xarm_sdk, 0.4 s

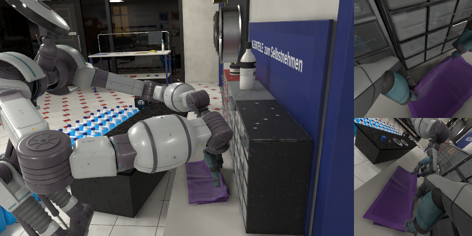R 794 -217 915, 13 4 -99, 1 100 4, 38, tips 22 18 153, 21 99 155, 9 54 93. L 773 1 883, -27 -32 -91, -96 15 23, 0, tips 22 -45 154, 26 -66 156, 9 -56 79. Camera 765 -1116 1422, -11 95 -31, 99 10 -5
right.set_servo_cartesian([793.8, -216.8, 914.9, 177.5, 7.7, 179.2])
right.set_gripper_position(274)
right.move_thumb(21.8, 17.5, 153.4)
right.move_index(21.0, 98.6, 154.6)
right.move_middle(8.8, 54.0, 93.3)
left.set_servo_cartesian([772.7, 0.6, 882.8, 165.9, -20.4, -93.9])
left.set_gripper_position(0)
left.move_thumb(22.0, -44.8, 154.4)
left.move_index(26.2, -65.8, 155.6)
left.move_middle(8.9, -56.0, 78.6)

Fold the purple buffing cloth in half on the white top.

right.set_servo_cartesian([787.7, -223.3, 925.2, 177.1, 7.1, 178.7])
right.set_gripper_position(277)
right.move_thumb(21.1, 17.2, 153.7)
right.move_index(21.0, 98.7, 154.6)
right.move_middle(8.8, 54.6, 92.7)
left.set_servo_cartesian([772.6, 0.3, 882.9, 165.9, -20.4, -93.9])
left.set_gripper_position(2)
left.move_thumb(23.5, -71.3, 144.5)
left.move_index(28.7, -41.9, 146.0)
left.move_middle(8.9, -55.2, 79.2)
